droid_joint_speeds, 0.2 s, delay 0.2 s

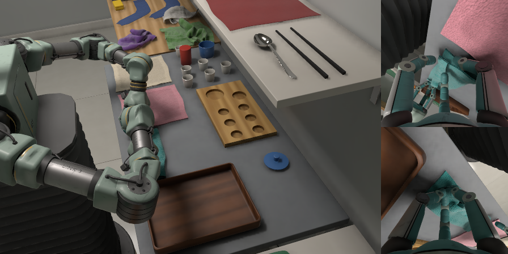R joints 72 33 -86 120 -138 106 127, 392 -93 22, -3 9 -100, -26 96 9, 0, tips 0 -2 146, 6 5 146, -7 5 144. L joints 62 43 -72 110 -113 96 90, 387 112 33, -27 -42 -87, 47 73 -50, 40, tips 0 28 147, 25 -14 147, -24 -14 147. Torso joints 329. Base. Camera 374 -932 899, 16 74 -65, 96 -26 -6

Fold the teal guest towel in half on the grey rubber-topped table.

[0.06, 0.01, 0.03, 0.04, 0.05, 0.05, 0.00, 1.00, 0.000, -0.104, 0.044, 0.095, 0.053, 0.051, -0.079, 0.046, 0.048, 0.05, -0.04, -0.03, -0.06, 0.03, 0.05, -0.12, 0.65, 0.000, 0.026, 0.000, 0.020, -0.011, 0.000, -0.026, -0.011, 0.002, 0.000, 0.000, 0.000, 0.00]
